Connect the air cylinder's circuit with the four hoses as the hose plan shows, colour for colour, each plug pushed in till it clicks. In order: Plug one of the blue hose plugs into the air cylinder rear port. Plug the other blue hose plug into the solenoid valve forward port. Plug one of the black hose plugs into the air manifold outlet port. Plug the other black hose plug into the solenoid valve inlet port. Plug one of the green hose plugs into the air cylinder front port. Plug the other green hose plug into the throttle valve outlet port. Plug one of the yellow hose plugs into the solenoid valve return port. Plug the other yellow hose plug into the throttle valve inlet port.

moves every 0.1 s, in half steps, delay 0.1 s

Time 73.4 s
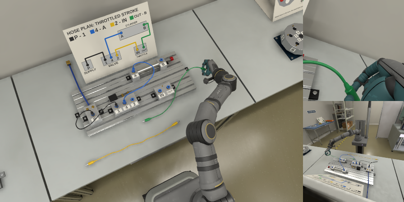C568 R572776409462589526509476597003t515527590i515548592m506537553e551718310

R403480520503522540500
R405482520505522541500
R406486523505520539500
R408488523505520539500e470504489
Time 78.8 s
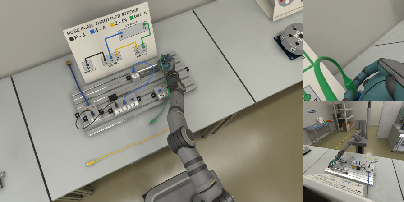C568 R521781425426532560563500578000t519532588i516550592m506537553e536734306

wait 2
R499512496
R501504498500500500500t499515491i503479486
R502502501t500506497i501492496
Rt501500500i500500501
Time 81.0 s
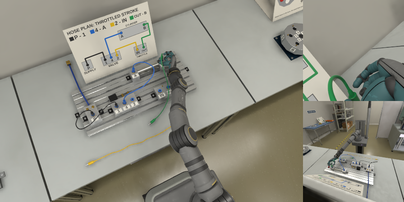C568 R522775425426532559563501578013t514521590i514558592m505536562e537728306

Rt500505500i500495500
hold
Ri501495500
Ri501495500
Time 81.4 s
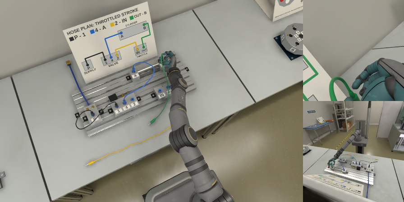C568 R522774425426532559563501578008t514525590i514554592m505536562e537728306

Rt500501500i501495500
Rt500502500i500494500
Rt500502500i500494500
Rt500503500i500494499
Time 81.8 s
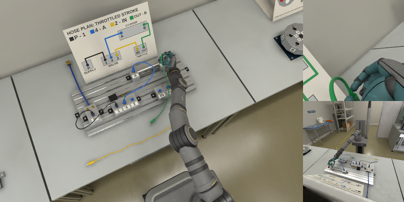C568 R522774425426532559563501578003t514527590i515549592m505536562e537728306

Rt500504500i501495499
Rt501504498i501495497m500501499
Rt502514492i503486490m500500498
Rt502518488i504484486m500500497
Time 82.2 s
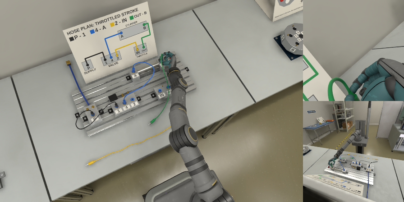C568 R522774425426532559563501578000t515529591i516545592m505536562e537728306

Rt502514492i503486490
Rt501511495i502488493m500500497
hold
Rm500500497
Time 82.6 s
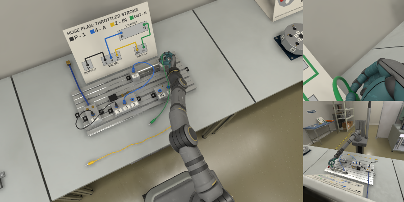C568 R522774425426532559563501578000t515531589i516544591m505536559e537728306

hold
Rt501512494i502488492m500500497
hold
hold
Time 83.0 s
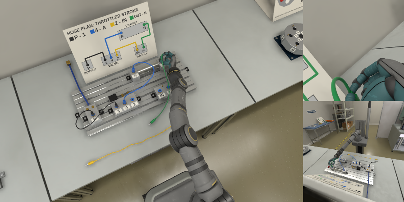C568 R522774425426533559563501578000t515530590i516543592m505536555e537728306

R500506500m500501498
R501512498
R501516498t502514493i503486491
R501522498t502516491i503484488
R501526498t502518489i504482486
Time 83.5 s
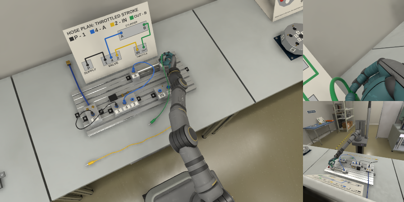C568 R522775425426532559563501578000t515530590i516544592m505537553e537728306

R501532498t503520487i505480484
R501532498t503522485i505479482
Rt504524483i506477479
hold
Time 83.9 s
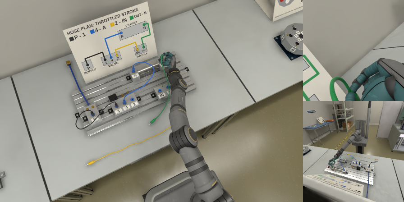C568 R521775425426531559563500578000t515531589i516543591m505537553e537729306

hold
R502532501
R501532502
R501534504
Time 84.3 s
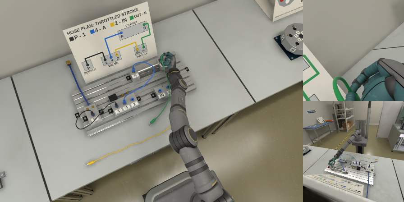C568 R521775425426531559563500578000t515531589i516543591m505537553e537729306

R501536504496502499500
R501528502
hold
hold
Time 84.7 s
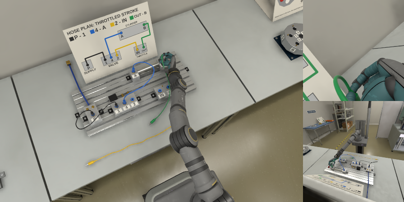C568 R521776426426532559563500578000t516531589i516543591m505537553e537730307

R502514501
R500504500500500500500t503523484i505478481e492498493
R500502500t502517490i504485488m500500502e492498493
R500502500t500503498i500501497m500500504e494504498
R500502500499500502500t499491501i498513500m500500506e498502499
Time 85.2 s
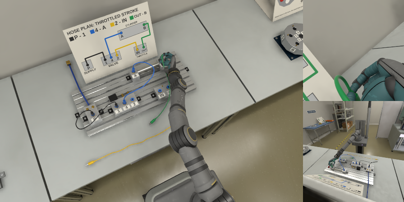C568 R522776426426532559563500578000t515531589i516543591m505537553e536730306

Rt499489501i498514500m500500504
Rt499487502i498514501
Rt499494501i499506501m500500502
Rt500499500i500501500m500499504
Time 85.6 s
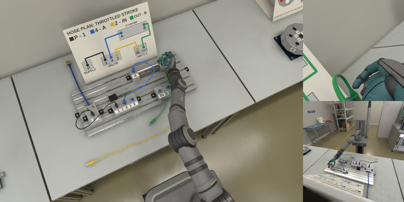C568 R521776426426532559563501578013t514522590i514557591m505537559e536730306

R502498499
R508498494m500500502
R514498487i500499500
R522496481
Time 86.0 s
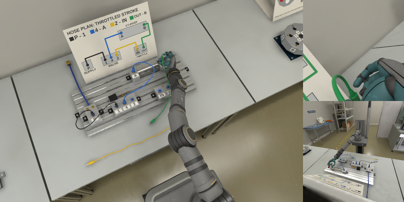C568 R522776425426532559563501578014t514521590i514559591m505536562e536729306

R531496473
R541492452
R550486427e473442469
R556476406e470430460
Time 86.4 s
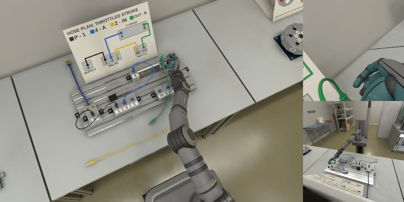C568 R527775421426532559563501578014t514521590i514558591m505537562e534724304

R560470394e475424455
R561458391e487416452
R560450393e497416451
R559436398500498500500e507412448
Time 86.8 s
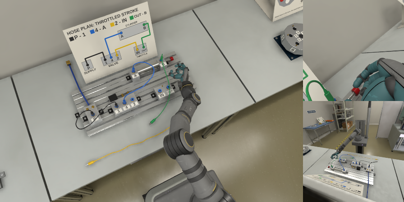C568 R537770403426532560563501578014t514521590i514558591m505537562e530711297

R554428405501494496500e517414447
R545436417501484490500e523428457
R533454428499474481500
R517478440499466475500
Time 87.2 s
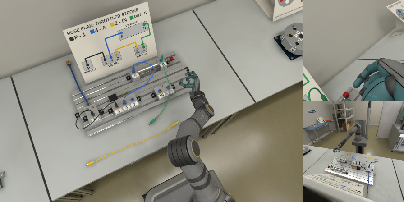C568 R546759386425533558561499579014t514521590i514558591m505537562e532697288

R504494451500462471500
R490506455502460471500
R483514458502460471500
R475522457502460471500e491510504
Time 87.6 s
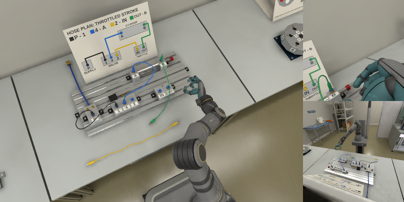C568 R547757376421546542542490590014t514521590i514558591m505537562e535693286

R469528458500460471500e483514501
R460534457500460471500
R456538456500460471500
R454540458502460471500
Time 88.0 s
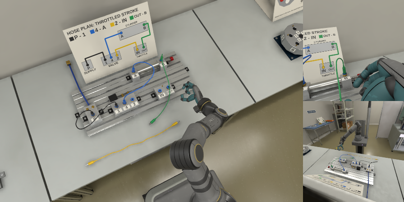C568 R542762368423559523517484597014t514521590i514558591m505537562e532694286

R451544461502462471500
R448548462502462471500e469524493
R446550464500462471500e467526492
R447550466500462471500e465528490
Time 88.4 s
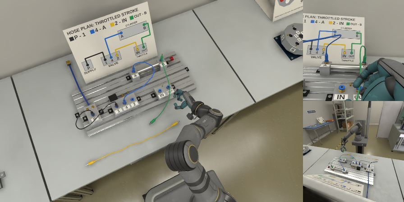C568 R534770360431572507492482598014t514521590i514558591m505537562e528697285

R447550466500462471500
R449552469502460471500
R450552473502460471500
R455550477502462471500
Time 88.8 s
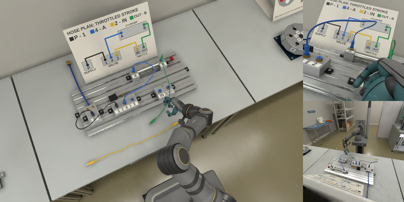C568 R525779354445583493466486593014t514521590i514558591m505537562e522702283

R458548480502462471500
R466546482502462471500e473534492
R471544485500464473500e475536493
R478538491500470477500e480534496
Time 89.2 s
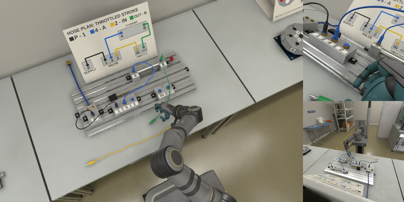C568 R518788349463591483443493582014t514521590i514558591m505537562e518707282

R485534494501478484500
R492522498501486490500
hold
hold
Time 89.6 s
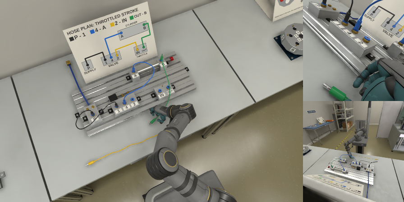C568 R515795348477595478431500572014t514521590i514558591m505537562e515712281

hold
R495504496500502500500
R490512493
R484520489
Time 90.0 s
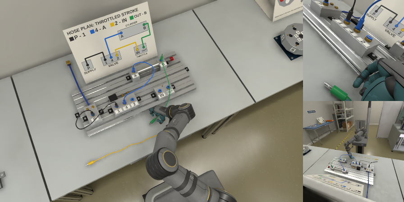C568 R514796348478595478431500572014t514521590i514558591m505537562e515712281

R486524490t500502500i500497500
R492520493t500504500i500495500
R497516497t500504500
Rt500503500i500495500
